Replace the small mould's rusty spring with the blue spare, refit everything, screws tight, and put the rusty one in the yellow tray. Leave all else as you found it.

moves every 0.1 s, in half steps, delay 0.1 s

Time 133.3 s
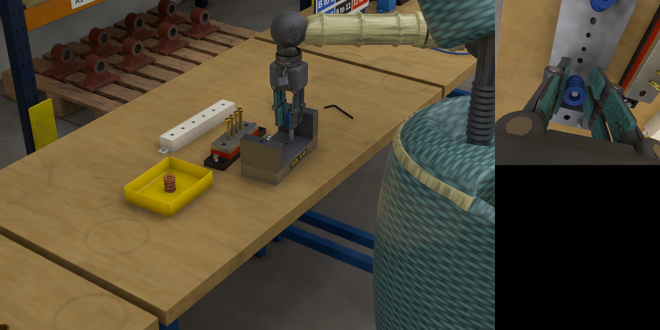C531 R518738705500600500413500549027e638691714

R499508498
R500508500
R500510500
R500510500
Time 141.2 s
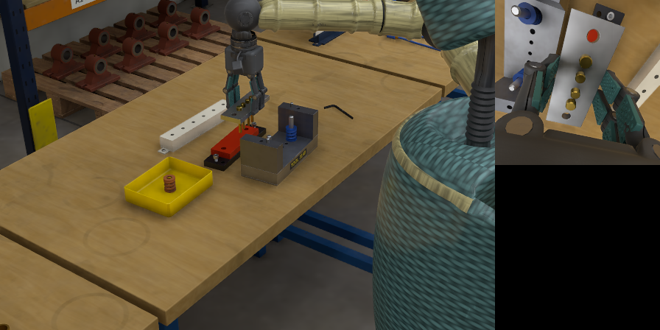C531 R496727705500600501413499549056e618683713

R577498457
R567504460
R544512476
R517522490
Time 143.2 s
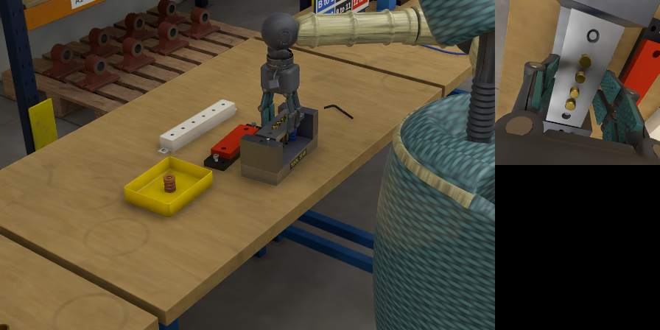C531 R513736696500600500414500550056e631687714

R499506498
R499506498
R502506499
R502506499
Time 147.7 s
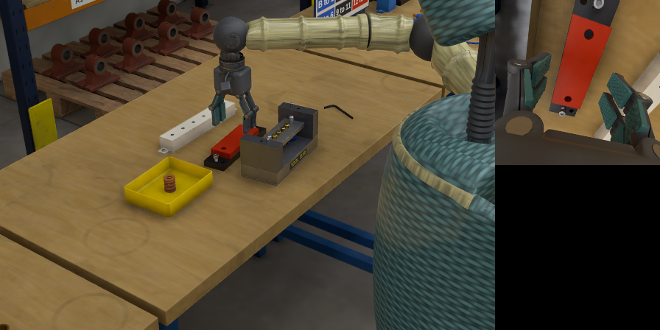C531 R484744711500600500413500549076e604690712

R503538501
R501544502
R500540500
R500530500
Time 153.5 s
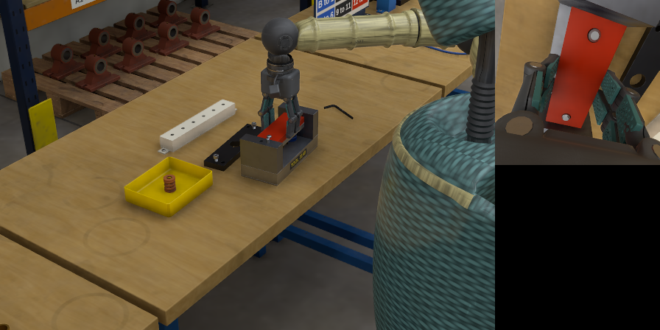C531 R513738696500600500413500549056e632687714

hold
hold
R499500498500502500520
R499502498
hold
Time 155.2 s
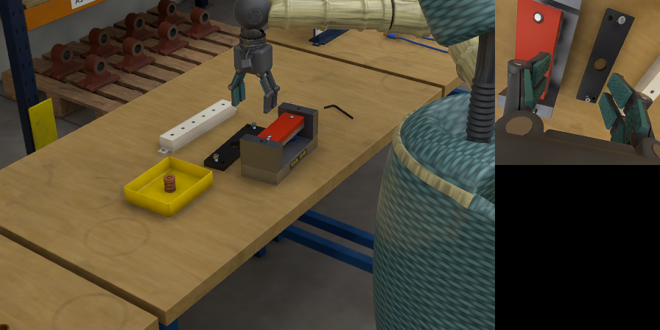C531 R493726707500600499413501549076e612681713

R441552533e445530496
R465572520
R488578507
R500562500501500502500
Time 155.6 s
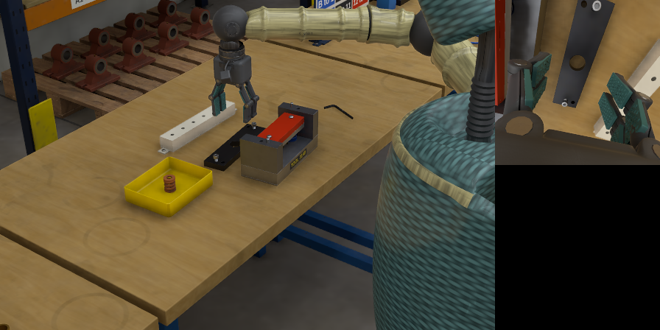C531 R484740712500600500413500549076e604688712

R502542499
R499520498
hold
hold
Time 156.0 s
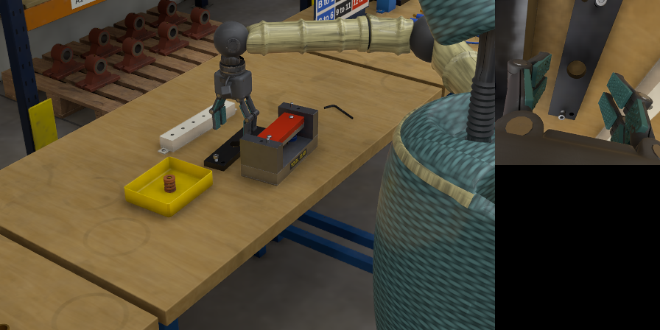C531 R484746712500600500413500549076e605690712

hold
R500512500
R503528501500500500497
R503544501
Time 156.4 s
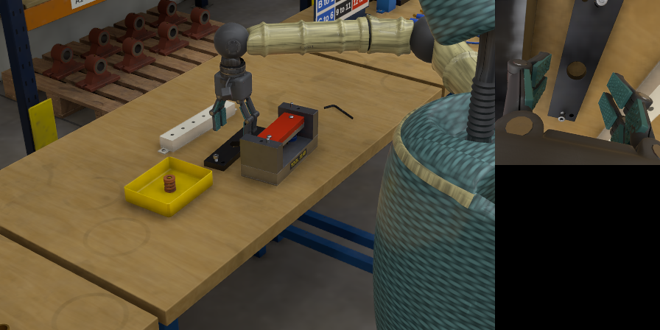C531 R484749712500600500413500549075e605691713

R503550501
R500546500
R499532498e503522501
R499516498
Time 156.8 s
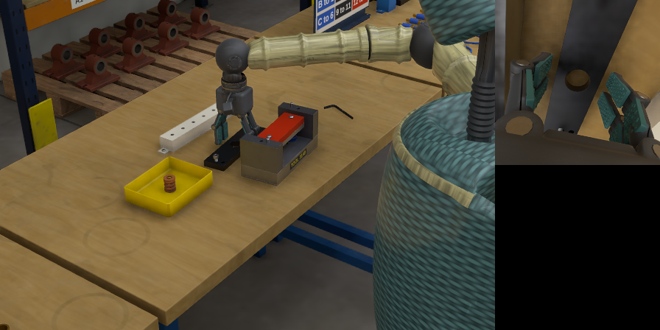C531 R485758712500600500413500549073e605696713

R500504500
hold
R502500499500500500460
R500500500500500500460
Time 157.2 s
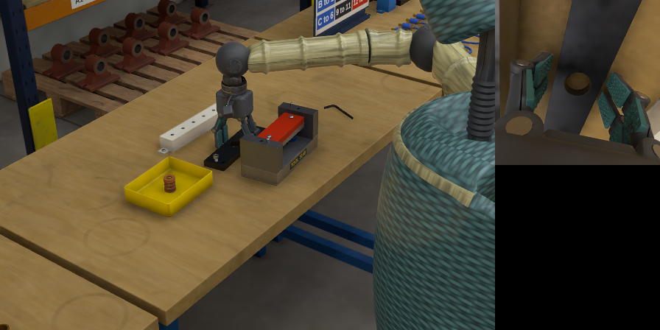C531 R485759712500600500413500549069e605697713

R500500500500500500460
R499498498500500500490
R499498498500500500490
R499498498500500500490
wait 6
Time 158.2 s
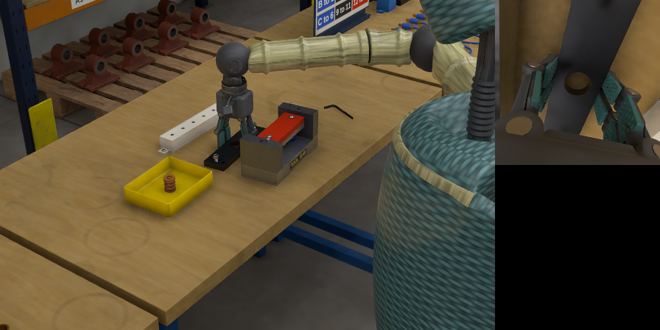C531 R485759712500600500413500549058e605697713

hold
R500498500
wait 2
R500480500
R500458500
R499422498
R500398496
R500382496e498454497
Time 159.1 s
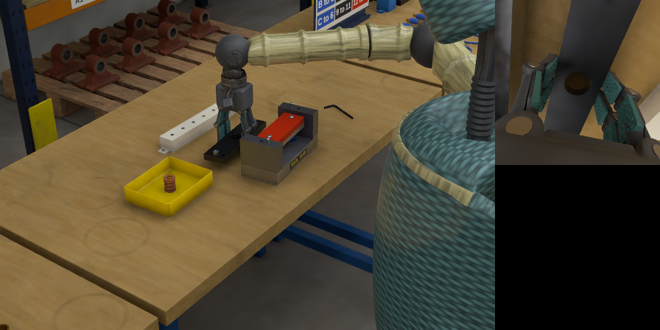C531 R485749712500600500413500549058e606690713

R506382494
R527398483
R553418468
R576450455500502500500
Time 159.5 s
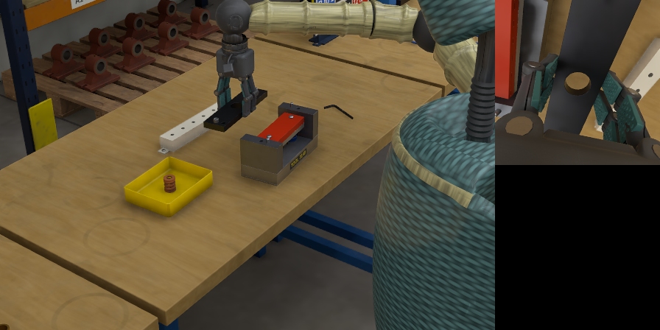C531 R489727709500600500413500549058e611681712

R588478448
R590494447e585508505
R581496452
R552510466
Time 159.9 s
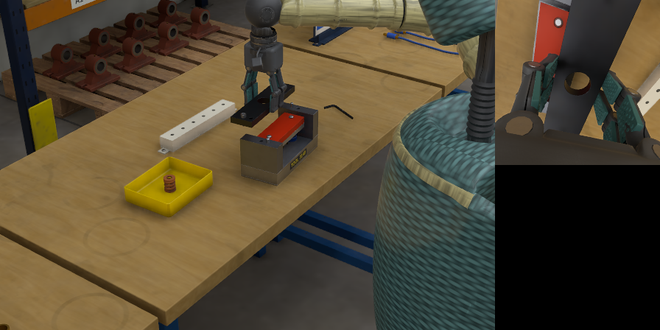C531 R508724699499600501413499550058e628681713

R524520482
R505516493
hold
hold
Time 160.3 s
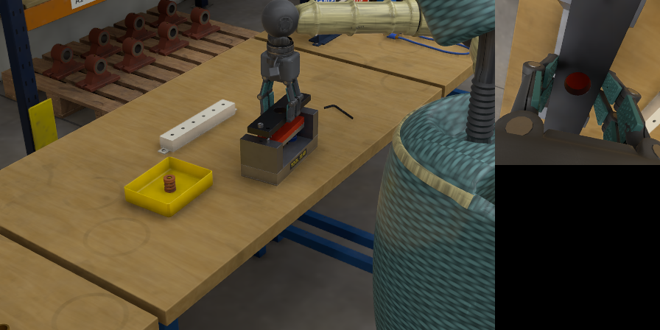C531 R512728696500600500413500549058e631683714

R501492497
hold
hold
hold
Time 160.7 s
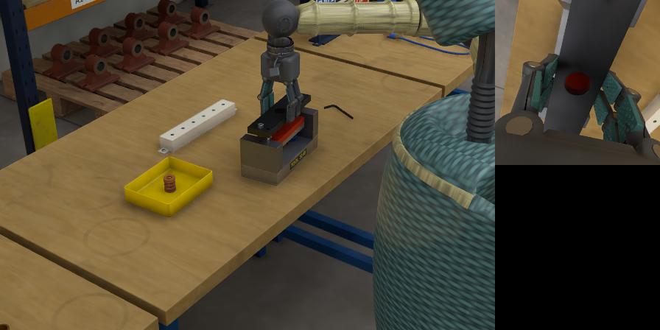C531 R513728696500600500413500550058e631683714

R501494497
hold
hold
hold
R501494497
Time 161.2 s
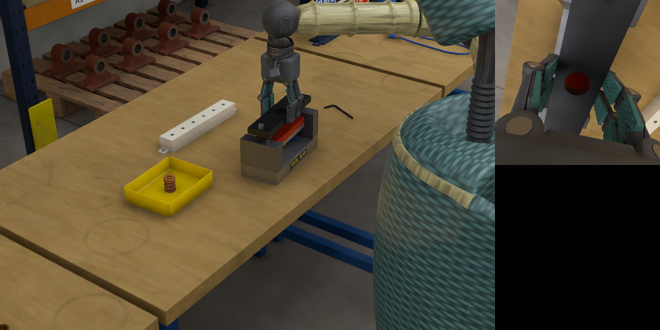C531 R513728696500600500413500550058e631683714

R499498498
R499502498
R499504498
R501504497
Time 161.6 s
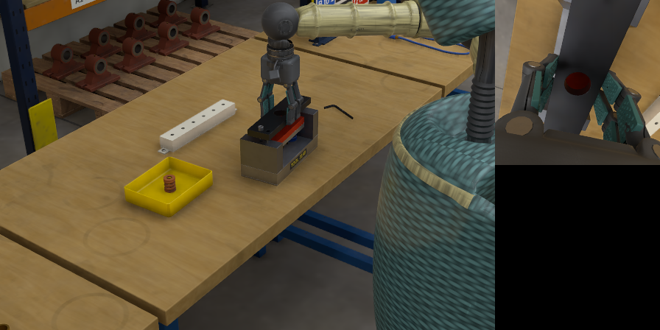C531 R513730696500600500413500549058e631684714

R501502497
R501502497
R499502498
R499504498
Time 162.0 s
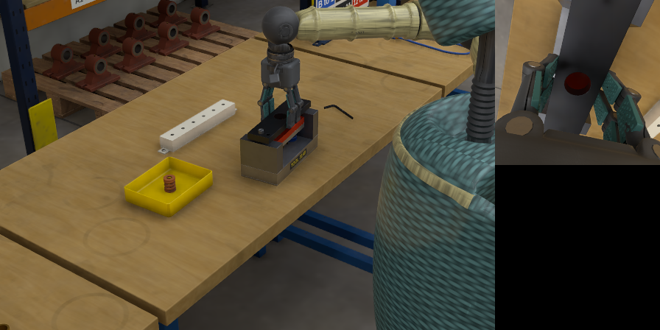C531 R513732696500600500413500550058e632684714

R501504497
R501504497
R501508497
R501512497
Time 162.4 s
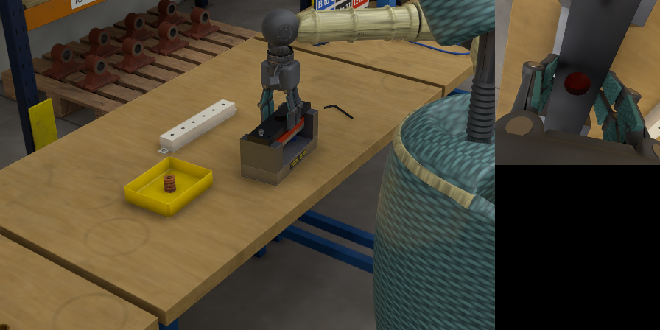C531 R513733696500600500413500550058e632685714

R501516497
R502518499
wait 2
R502526499500500500518
hold
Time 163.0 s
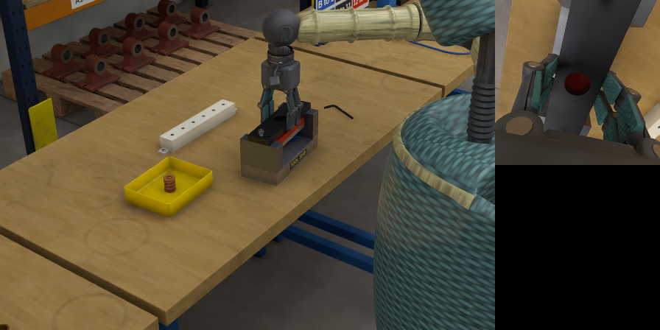C531 R513733696499600500413499550058e632685714

R500522500
R499502498
hold
R499496498
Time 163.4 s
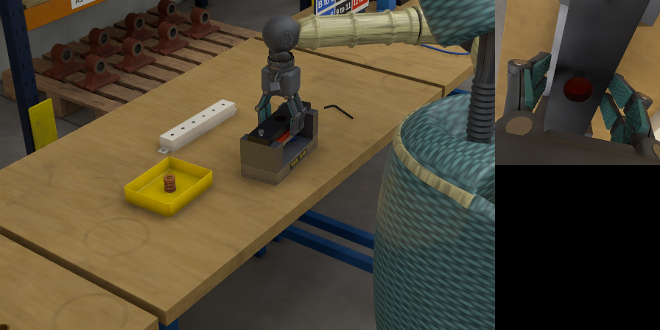C531 R513736696499600500413499550076e632686714

R498482501
R501462502500500500496e497492499
R505436504
R508426514499496498477
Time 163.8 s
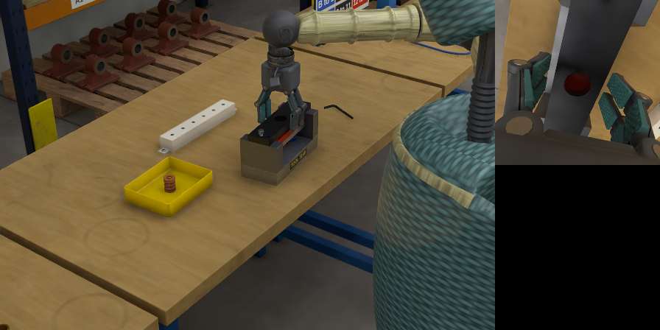C531 R513731696499600500413499550072e632684714

R522446543499470498500
R533478571500442500472
R541494585500430500500e538518499
R538498580502432499483
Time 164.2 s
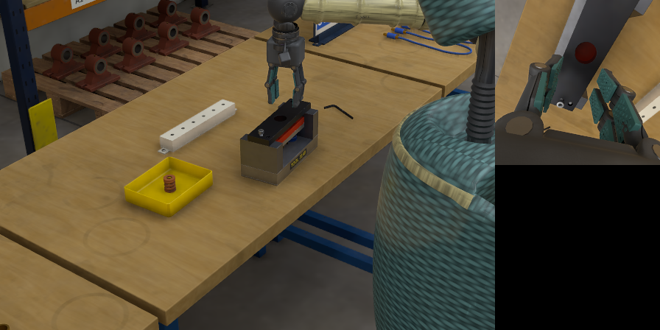C531 R518721708500600500403500522032e639683713

R527500560502444499500
R518500540502458499500
R509500520502478499500
hold
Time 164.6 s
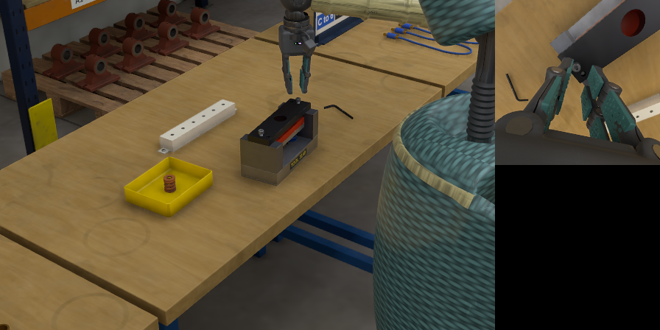C531 R524721720500600500401500484024e642684713

hold
hold
R495508496500466500500
R491516496500432500500
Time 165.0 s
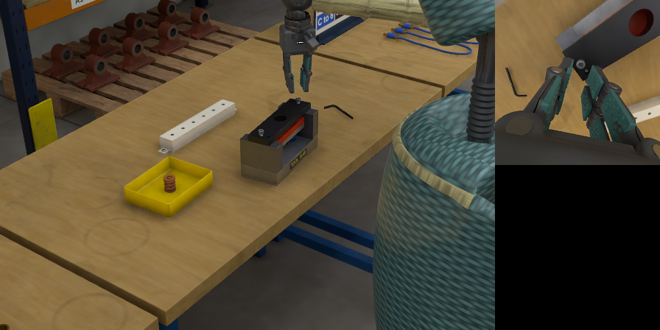C531 R524721720500600500402500480024e642684713

R490522494500422500500e495520503
R492524493500422500500
R492522493500422500500
R493516492501428502485
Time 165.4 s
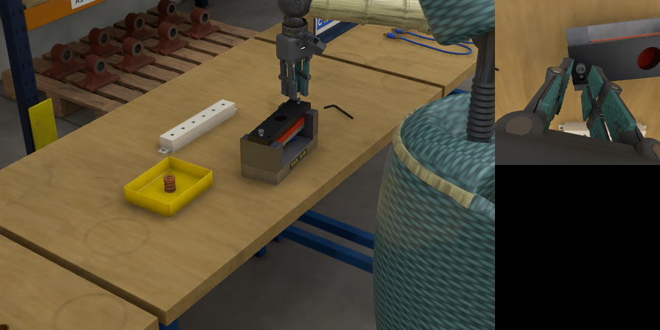C531 R522726719500600500430500428024e641687713

R496508493501456502500
R498502497500484500500
hold
R500500500500508500500
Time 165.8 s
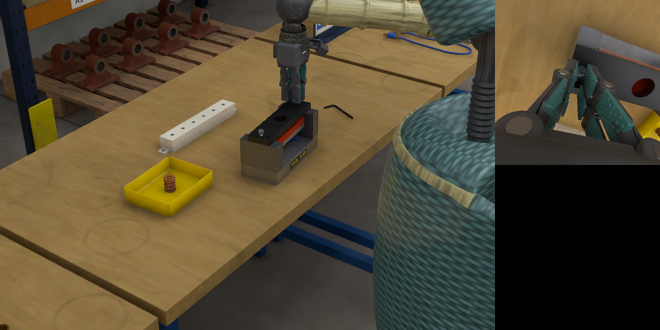C531 R521728718500600500452500412012e641687713

R502500503500544500496e504504500
R507502508500582500500
R508502507500598500500
R510502506500602500500e511498499
